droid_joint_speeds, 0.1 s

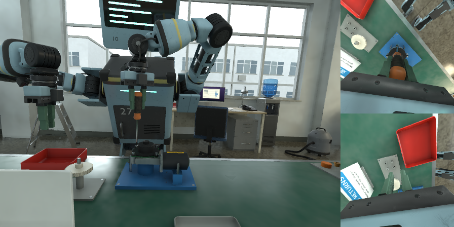R joints 137 55 -95 118 -77 94 -26, 442 -250 187, 0 0 -100, -100 2 0, 19. L joints 167 15 -111 114 132 -70 114, 363 21 248, 0 0 -100, -53 85 0, 29. Torso joints 375. Base. Camera 995 107 318, -99 6 -15, 5 100 4

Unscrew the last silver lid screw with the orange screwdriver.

[0.01, 0.00, 0.00, 0.01, 0.00, 0.00, 0.00, 0.83, -0.32, 0.14, 0.41, -0.08, -0.23, -0.42, -1.16, 1.00, -0.001, 0.000, 0.000, 0.00]
